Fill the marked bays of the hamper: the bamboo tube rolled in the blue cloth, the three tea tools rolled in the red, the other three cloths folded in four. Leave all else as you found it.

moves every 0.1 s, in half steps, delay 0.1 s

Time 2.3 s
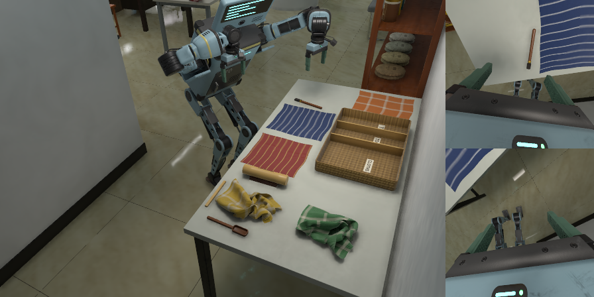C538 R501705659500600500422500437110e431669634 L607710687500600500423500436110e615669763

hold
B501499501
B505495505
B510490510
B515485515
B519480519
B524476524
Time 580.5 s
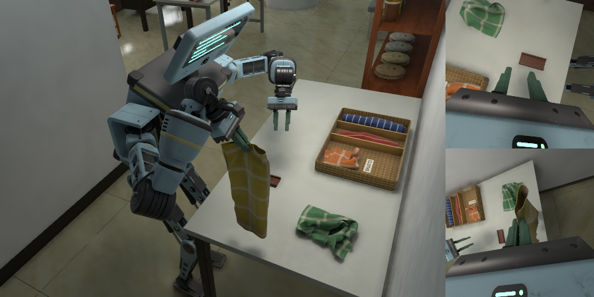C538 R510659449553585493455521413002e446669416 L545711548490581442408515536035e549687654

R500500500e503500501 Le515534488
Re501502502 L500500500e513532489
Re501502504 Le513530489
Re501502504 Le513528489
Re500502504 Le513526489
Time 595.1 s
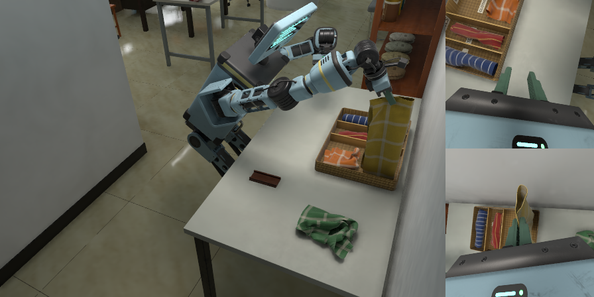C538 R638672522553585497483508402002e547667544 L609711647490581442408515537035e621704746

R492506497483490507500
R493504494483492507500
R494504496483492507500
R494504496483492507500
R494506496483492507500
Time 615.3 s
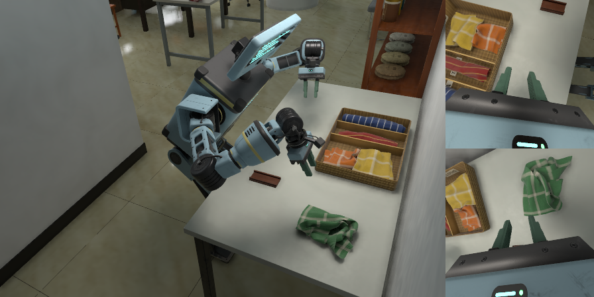C538 R562711481538592499455518413036e475698472 L584711608490581442408515537035e596704707

B496460500
B496460500
B496460501
B497460501
B497460500
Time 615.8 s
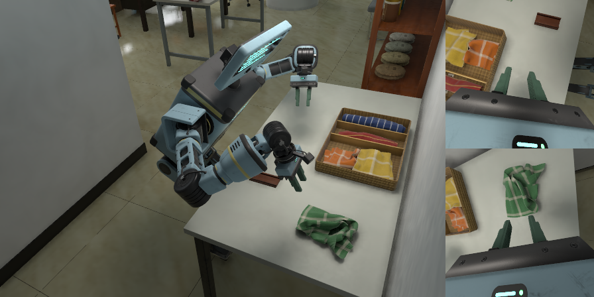C538 R550711463538592499455518413036e464698454 L572711590490581442408515537035e584704689

B497461500
B497462500
B497463500
B496464500
B497465500
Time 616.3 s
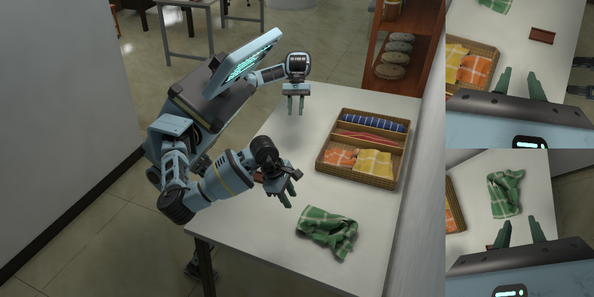C538 R539711445538592499455518413036e453698436 L562711573490581442408515537035e573704672

B497467500
B497469500
B497471501
B498474501
B498476500
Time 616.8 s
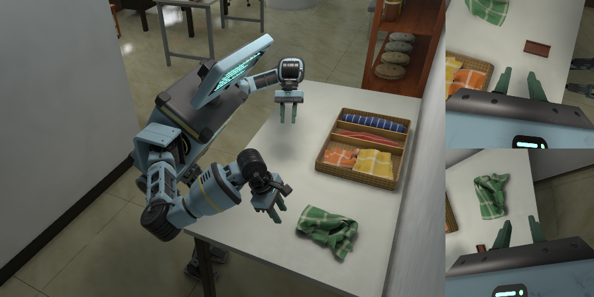C538 R531711432538592499455518413036e444698423 L552711559490581442408515537035e564704659

B498478500
B498481500
B499484500
B499486500
B499489500
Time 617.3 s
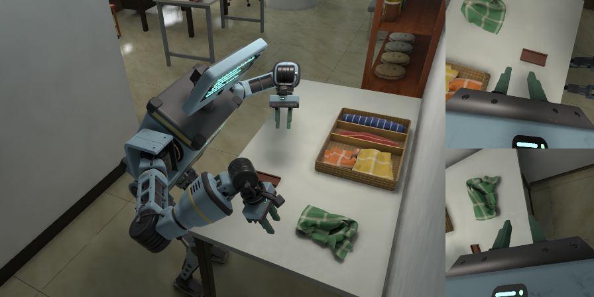C538 R525711424538592499455518413036e439698414 L547711551490581442408515537035e559704650

B499492500
B500495500
hold
hold
hold
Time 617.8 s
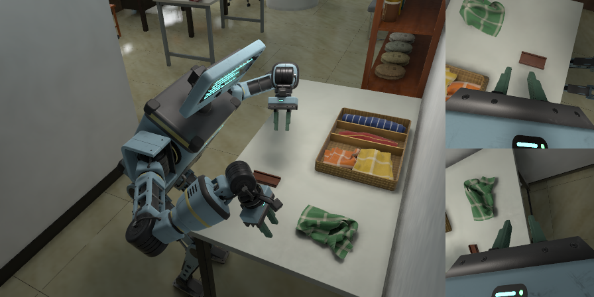C538 R524711421538592499455518413036e437698412 L546711549490581442408515537035e558704648

hold
hold
hold
R511502517500500504500
R520502535501502508500
R528504545500502511500
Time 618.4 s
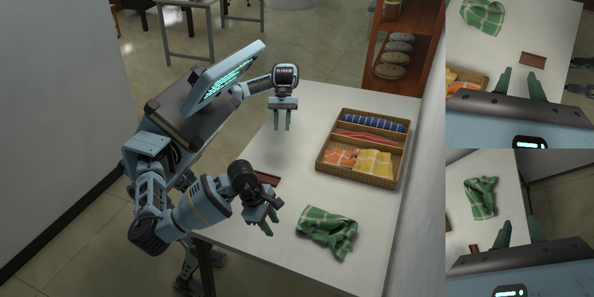C538 R526711425535593499454517413036e442698413 L546711549490581442408515537035e558704648

R529506547501504513500
R533508552501504513500
R534508555500502511500e559490518
R536510559500502511500e553476520
R540512564502502510500e554472524
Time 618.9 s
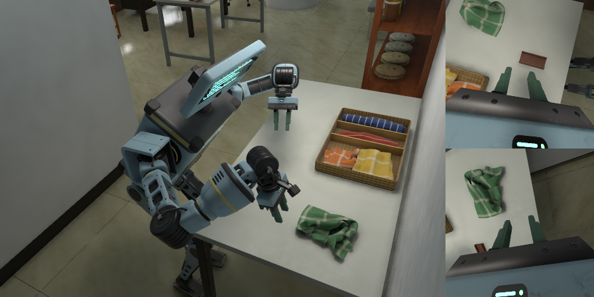C538 R535713439525597499450511414036e457695417 L546711549490581442408515537035e558704648

R544514569502502510500e563484529
R546522574500502511500e568480536
R549526576500502511500e566478539
R551524577502504510500e567482545
R549538576502504512500
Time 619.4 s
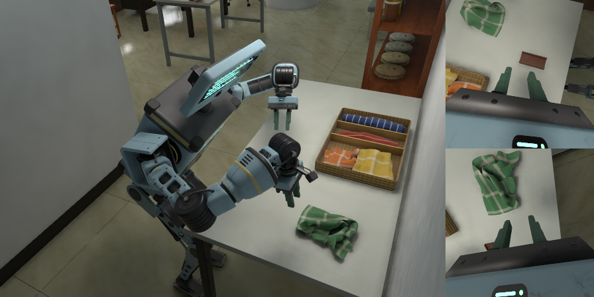C538 R548719459515599499447507415036e474690427 L546711549490581442408515537035e558704648

R548538574502502510500
R546548568500502511500
R541550561499502509500
R536554553501502508500
R531558546502502510500
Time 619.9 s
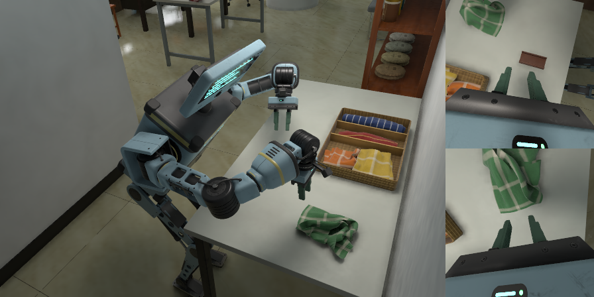C538 R559732476505600500445502417036e490694441 L546711549490581442408515537035e558704648

R527560537501502508500e535520540
R520558529500502506500e522520528
R514554518
R509554512
R507552506
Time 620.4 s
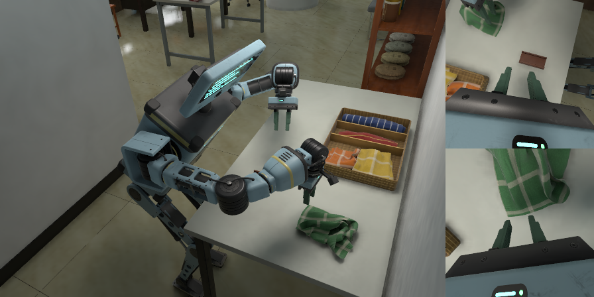C538 R564747483500600500444500417036e496700448 L546711549490581442408515537035e558704648

R504546505
R501528502
hold
hold
hold
R503524503
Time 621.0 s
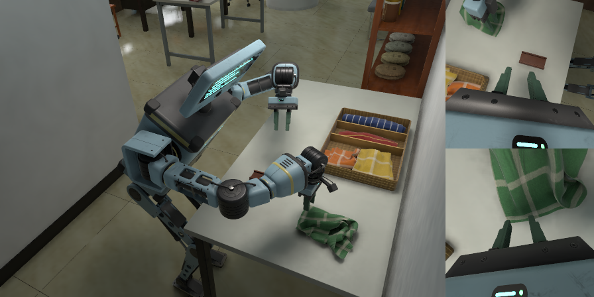C538 R564753484500600500444500417036e496704448 L546711549490581442408515537035e558704648

R504546505
R501542504
R501520502
R501506502
R500504500
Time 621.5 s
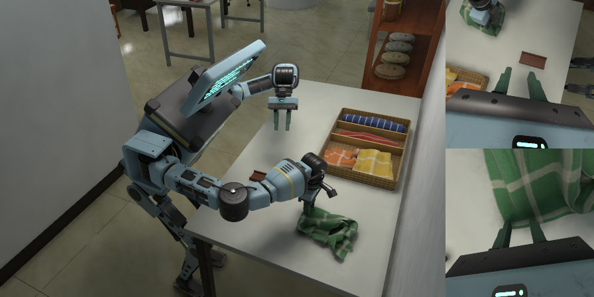C538 R565760485500600500444500417036e497708449 L546711549490581442408515537035e558704648

hold
hold
R500504500500500500493
hold
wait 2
R500504500500500500494
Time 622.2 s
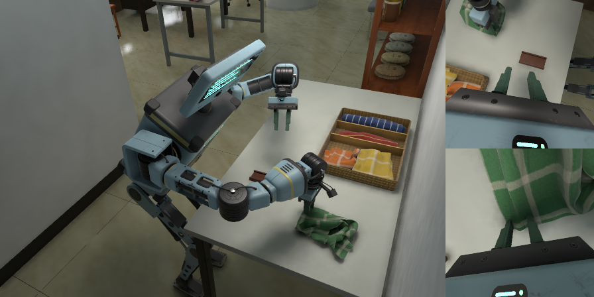C538 R565760485500600500444500417029e497708449 L546711549490581442408515537035e558704648

hold
hold
hold
R500504500501500502494
hold
R500504500500500500500
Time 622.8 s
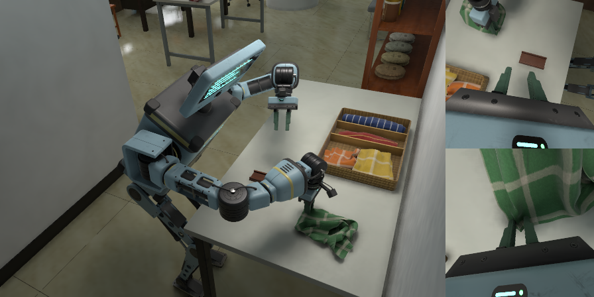C538 R565760485500600500444500417018e497708449 L546711549490581442408515537035e558704648

hold
hold
R500504500500500500494
hold
hold
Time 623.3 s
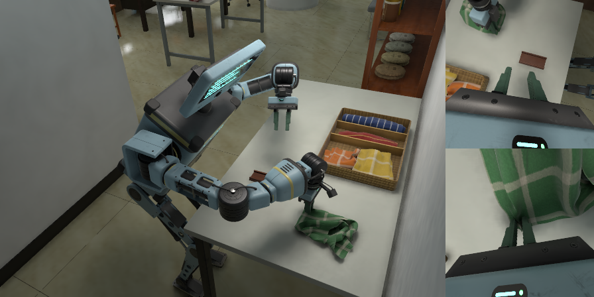C538 R565760485500600500444500417012e497708449 L546711549490581442408515537035e558704648

hold
R499504498500500500494
R499504498500500500494
R499504498500500500495
hold
hold
